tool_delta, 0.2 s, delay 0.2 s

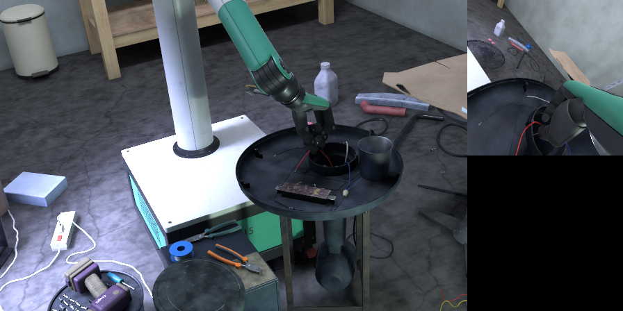R 132 807 1393, 12 99 -12, 74 0 67, 2, tips 22 42 153, 24 74 155, 9 54 93. Camera 1303, -5 51 86, 99 11 0

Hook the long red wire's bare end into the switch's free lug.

R501499508500500500501t500499500i499501500m500500500
